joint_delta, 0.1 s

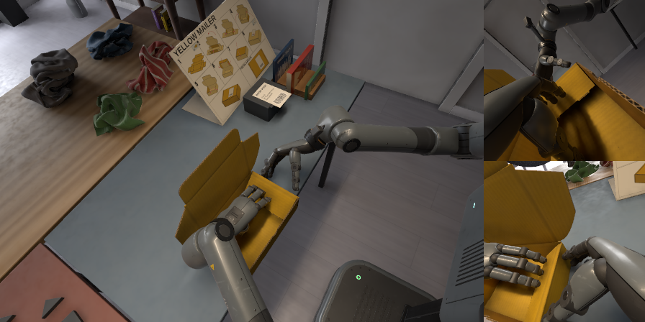R joints 4 33 -24 120 46 -57 66, 511 -63 68, -11 81 -57, 95 -7 -29, 94, tips 17 -9 123, 29 102 125, 6 102 125, -18 102 121. L joints 26 35 -26 95 95 -71 -69, 528 57 38, 4 -38 -92, 11 92 -38, 96, tips 14 9 122, 29 -105 123, 6 -105 123, -18 -111 119. Torso joints 662. Base. Camera 328 303 794, 36 -42 -83, -84 -53 -10

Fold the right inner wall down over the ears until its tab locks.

R475492486501442556467499t500500500i500499500m500500500r500500500 L497491496482504501487500t503505499i501497498m500495499r500500500 B500500500
